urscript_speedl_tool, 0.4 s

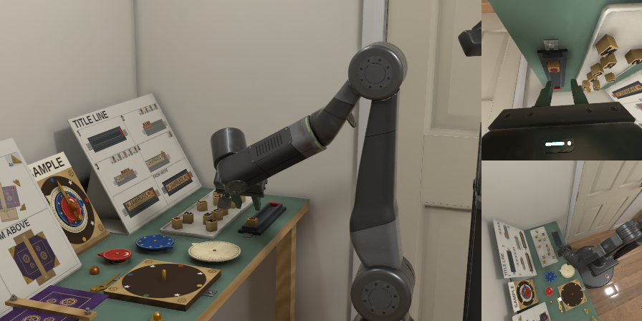R 17 519 1614, 19 74 64, -96 -1 28, 36. Base. Camera 584, 0 25 97, 100 0 0

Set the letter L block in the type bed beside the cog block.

speedl(in_tool([-0.100, 0.199, 0.082, -0.76, 0.00, -0.86]), a=5)
rq_move(172)
set_base([0.000, 0.000, 0.000])
